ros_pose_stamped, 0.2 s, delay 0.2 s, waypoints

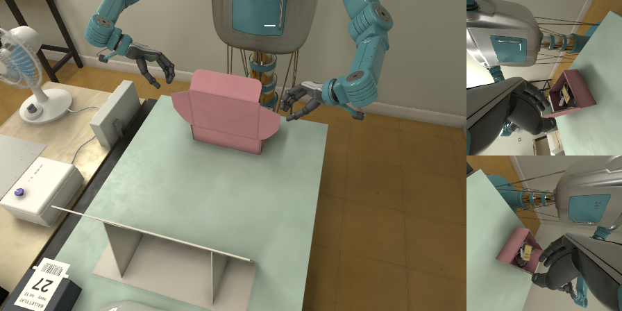R 532 -200 224, 40 60 -70, -88 45 -11, 26, tips 15 26 124, 21 67 125, 4 67 125. L 551 205 216, 32 -62 -71, 88 47 -1, 26, tips 15 -27 124, 21 -67 125, 4 -67 126. Base. Camera 1235 275 850, -60 -21 -78, -30 95 -3
right_pose: {position: {x: 0.5319, y: -0.1999, z: 0.2239}, orientation: {x: -0.499, y: 0.774, z: 0.157, w: 0.357}}
right_gripper: {position: 0.0265}
right_thumb: {thumb_x: 0.0154, thumb_y: 0.0259, thumb_z: 0.1245}
right_index: {index_x: 0.0211, index_y: 0.0675, index_z: 0.1254}
right_middle: {middle_x: 0.0037, middle_y: 0.0673, middle_z: 0.1251}
left_pose: {position: {x: 0.5507, y: 0.2047, z: 0.2155}, orientation: {x: 0.474, y: 0.795, z: -0.199, w: 0.321}}
left_gripper: {position: 0.0255}
left_thumb: {thumb_x: 0.0148, thumb_y: -0.0265, thumb_z: 0.1241}
left_index: {index_x: 0.0209, index_y: -0.0668, index_z: 0.1253}
left_middle: {middle_x: 0.0042, middle_y: -0.0672, middle_z: 0.1256}
base: {forward: 0.0000, left: 0.0000, turn_left: 0.000}

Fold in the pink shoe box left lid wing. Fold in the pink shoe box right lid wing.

right_pose: {position: {x: 0.5532, y: -0.1979, z: 0.2147}, orientation: {x: -0.475, y: 0.794, z: 0.196, w: 0.325}}
right_gripper: {position: 0.0268}
right_thumb: {thumb_x: 0.0149, thumb_y: 0.0253, thumb_z: 0.1247}
right_index: {index_x: 0.0205, index_y: 0.0674, index_z: 0.1257}
right_middle: {middle_x: 0.0037, middle_y: 0.0664, middle_z: 0.1250}
left_pose: {position: {x: 0.5533, y: 0.2036, z: 0.2145}, orientation: {x: 0.476, y: 0.795, z: -0.198, w: 0.321}}
left_gripper: {position: 0.0259}
left_thumb: {thumb_x: 0.0154, thumb_y: -0.0267, thumb_z: 0.1239}
left_index: {index_x: 0.0216, index_y: -0.0672, index_z: 0.1254}
left_middle: {middle_x: 0.0042, middle_y: -0.0678, middle_z: 0.1252}
base: {forward: 0.0004, left: 0.0000, turn_left: 0.001}
